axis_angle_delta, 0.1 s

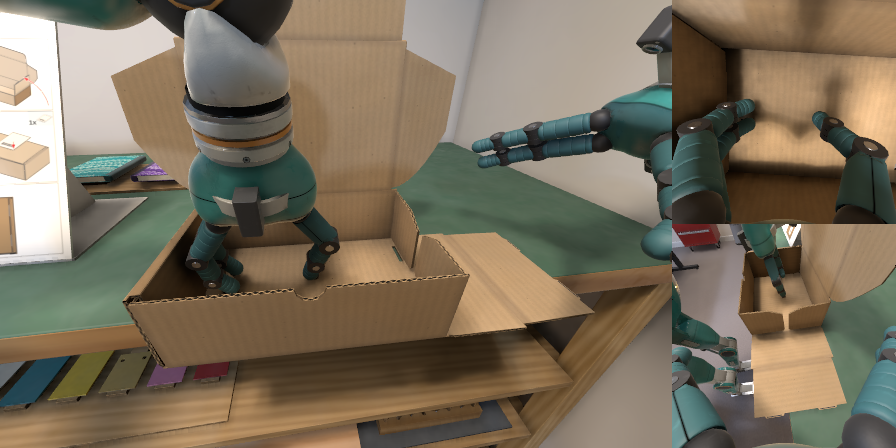R 390 -226 958, 13 84 -53, 99 -15 0, 126, tips 0 -102 126, 12 103 129, -12 102 129. L 418 17 871, 28 2 -96, -3 -100 -3, 64, tips 0 41 146, 12 -40 147, -12 -40 146. Base. Head -9 30. Camera 196 -15 1051, 86 -14 -50, -16 -99 0

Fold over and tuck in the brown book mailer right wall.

right position: -0.4 -1.6 0.5; rotation: -0.19 0.12 -0.97 1.4; thumb: 0.0 0.0 0.1; index: 0.0 0.0 0.0; middle: 0.0 0.0 0.0
left position: -0.1 0.1 -0.7; rotation: -0.02 0.98 0.17 0.3; gripper: 6.5; thumb: 0.0 0.1 0.0; index: 0.0 0.0 0.0; middle: 0.0 0.1 0.1
head: 0.1 -0.1
